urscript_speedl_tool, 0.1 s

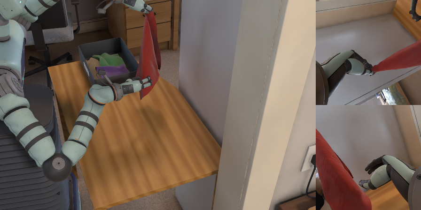R -58 867 1231, 38 24 89, 92 -20 -34, 30, tips 13 18 104, 18 61 105, 4 60 105. L -36 636 1331, 50 58 64, -79 -1 62, 0, tips 11 -36 105, 18 -38 104, 5 -41 107. Base. Camera 1877, 0 63 78, 100 0 0

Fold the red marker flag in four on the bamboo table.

speedl(in_tool([0.000, 0.000, 0.000, 0.00, 0.00, 0.00]), a=5) # right
rq_move(160) # right
set_thumb([0.000, 0.000, 0.000]) # right
set_index([0.000, 0.000, 0.000]) # right
set_middle([0.000, 0.000, 0.000]) # right
speedl(in_tool([0.000, 0.000, 0.000, 0.00, 0.00, 0.00]), a=5) # left
rq_move(255) # left
set_thumb([0.000, 0.000, 0.000]) # left
set_index([0.000, 0.000, 0.000]) # left
set_middle([0.000, 0.000, 0.000]) # left
set_base([0.000, 0.000, 0.00])
